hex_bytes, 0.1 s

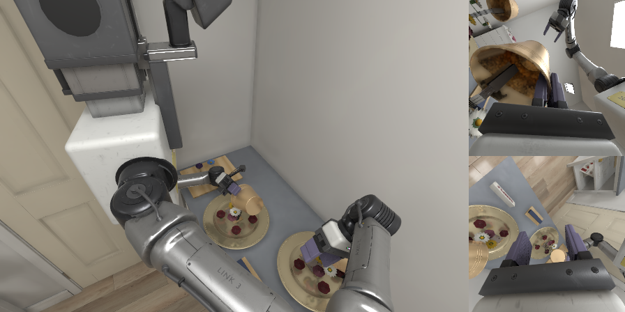R 206 566 265, -57 82 -11, -81 -58 -8, 60. L 11 701 587, 53 -30 -79, -54 -84 -5, 6. Base. Camera 975, 0 66 75, 100 0 0

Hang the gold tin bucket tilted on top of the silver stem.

8008008008008008005BD800800800800800800B37800800800
